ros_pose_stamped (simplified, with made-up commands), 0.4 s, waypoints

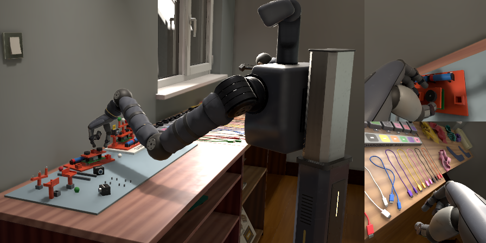R 572 -498 211, -4 -8 -100, 81 -59 1, 13, tips 15 27 124, 15 66 126, 7 44 74, -10 40 66, -22 39 60. L 687 335 85, 0 -1 -100, -74 -67 1, 18, tips 15 -24 124, 15 -70 126, 7 -43 73, -10 -40 64, -21 -39 59. Base. Camera -815 1218 551, 73 -65 -21, -66 -75 2
right_pose: {position: {x: 0.5719, y: -0.4980, z: 0.2109}, orientation: {x: 0.890, y: 0.454, z: -0.037, w: 0.026}}
right_gripper: {position: 0.0125}
right_thumb: {thumb_x: 0.0148, thumb_y: 0.0274, thumb_z: 0.1245}
right_index: {index_x: 0.0151, index_y: 0.0662, index_z: 0.1258}
right_middle: {middle_x: 0.0066, middle_y: 0.0436, middle_z: 0.0739}
right_ring: {ring_x: -0.0101, ring_y: 0.0403, ring_z: 0.0658}
right_little: {little_x: -0.0215, little_y: 0.0387, little_z: 0.0598}
left_pose: {position: {x: 0.6875, y: 0.3348, z: 0.0852}, orientation: {x: 0.915, y: -0.403, z: 0.001, w: 0.005}}
left_gripper: {position: 0.0176}
left_thumb: {thumb_x: 0.0152, thumb_y: -0.0238, thumb_z: 0.1242}
left_index: {index_x: 0.0150, index_y: -0.0700, index_z: 0.1257}
left_middle: {middle_x: 0.0067, middle_y: -0.0427, middle_z: 0.0726}
left_ring: {ring_x: -0.0099, ring_y: -0.0404, ring_z: 0.0641}
left_little: {little_x: -0.0215, little_y: -0.0391, little_z: 0.0588}
base: {forward: 0.0000, left: 0.0000, turn_left: 0.000}

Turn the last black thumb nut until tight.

right_pose: {position: {x: 0.5720, y: -0.4983, z: 0.2110}, orientation: {x: 0.890, y: 0.454, z: -0.037, w: 0.026}}
right_gripper: {position: 0.0114}
right_thumb: {thumb_x: 0.0147, thumb_y: 0.0272, thumb_z: 0.1244}
right_index: {index_x: 0.0151, index_y: 0.0664, index_z: 0.1258}
right_middle: {middle_x: 0.0065, middle_y: 0.0435, middle_z: 0.0738}
right_ring: {ring_x: -0.0102, ring_y: 0.0403, ring_z: 0.0658}
right_little: {little_x: -0.0213, little_y: 0.0386, little_z: 0.0598}
left_pose: {position: {x: 0.6888, y: 0.3350, z: 0.0739}, orientation: {x: 0.976, y: -0.216, z: -0.001, w: -0.001}}
left_gripper: {position: 0.0181}
left_thumb: {thumb_x: 0.0151, thumb_y: -0.0233, thumb_z: 0.1243}
left_index: {index_x: 0.0144, index_y: -0.0696, index_z: 0.1256}
left_middle: {middle_x: 0.0066, middle_y: -0.0440, middle_z: 0.0742}
left_ring: {ring_x: -0.0097, ring_y: -0.0402, ring_z: 0.0650}
left_little: {little_x: -0.0216, little_y: -0.0395, little_z: 0.0591}
